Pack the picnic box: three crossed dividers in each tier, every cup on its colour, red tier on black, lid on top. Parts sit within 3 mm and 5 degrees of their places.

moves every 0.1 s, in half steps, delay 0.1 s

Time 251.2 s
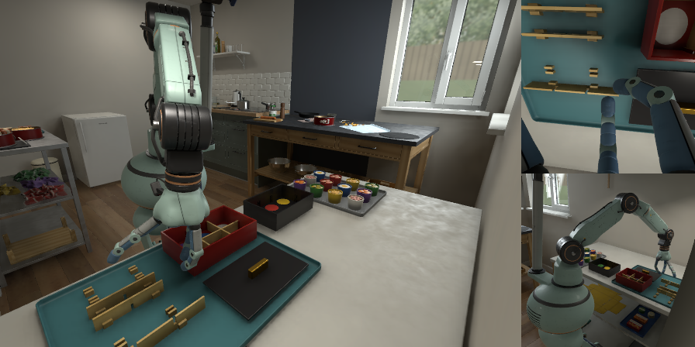C519 R465581348488599497591512539079t500389626i513508646m487508646e446472419

R479522419496452505500
R481530429496458503500
R488534452496472503500
R493534472497482501500
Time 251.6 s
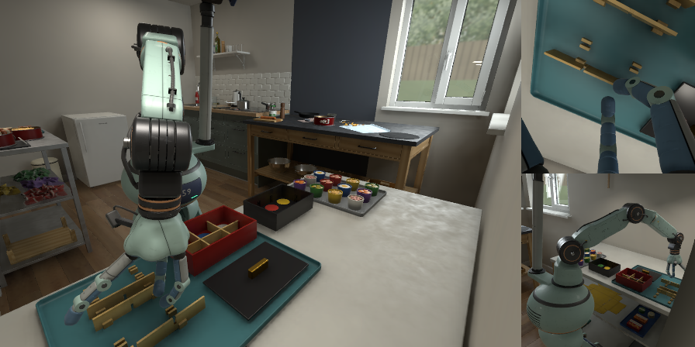C519 R460586331488599491571515569079t500389626i513508646m487508646e444484410

R499520488
R501506498
hold
R500500500498500499500
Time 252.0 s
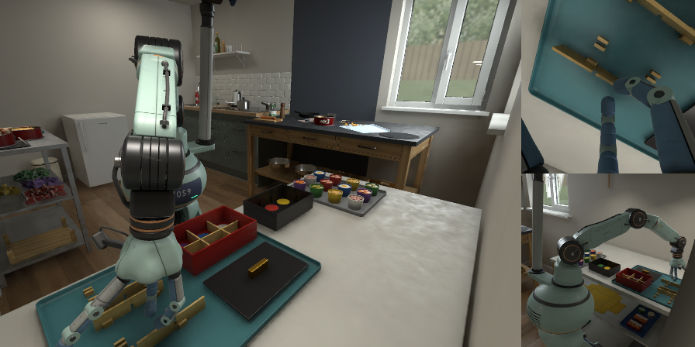C519 R460590327488599489565516574079t500389626i513508646m487508646e444489408

R500500500
hold
R500502500
R502510501
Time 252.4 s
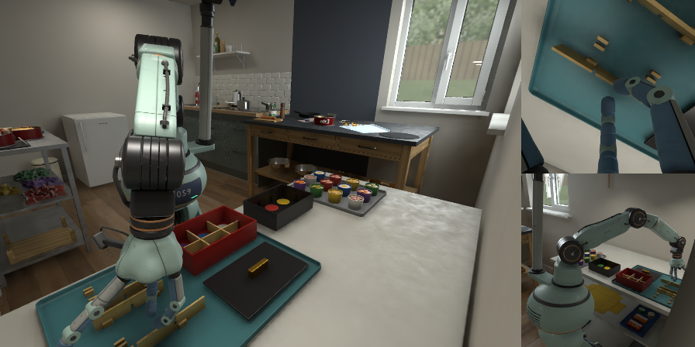C519 R460590327489599488565516574079t500389626i513508646m487508646e444488408

R501518503
R501524503
R500526500
R501524498
